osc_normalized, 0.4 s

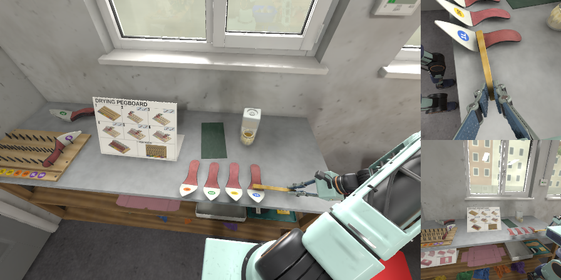R 367 -187 36, 22 55 -81, 97 -3 24, 13. Base. Head 6 49. Camera -2 143 757, 66 7 -75, 10 -99 0

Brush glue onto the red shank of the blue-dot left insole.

[-0.002, -0.061, 0.017, -0.012, -0.002, -0.001, 0.88, 0.000, 0.000, 0.000, 0.000, 0.000]
